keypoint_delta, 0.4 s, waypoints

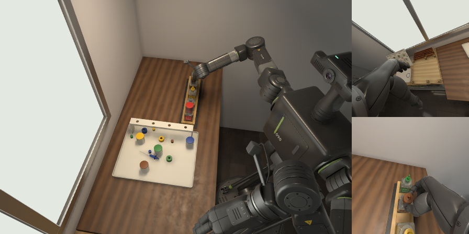R 116 1025 1102, -30 94 16, 47 0 88, 15, tips 15 26 124, 16 67 125, 6 45 62, -10 43 56, -22 42 51. L 104 594 140, 0 100 0, 96 0 28, 96, tips 15 12 123, 21 -106 124, 4 -106 125, -13 -107 122, -28 -104 102. Base. Camera 1154, 0 79 61, 100 0 0

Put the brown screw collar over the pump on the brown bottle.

R504502507505500501487500478t503517496i502483495m500500500r500499500l500500500 L501500500500499500500500500 B500500500
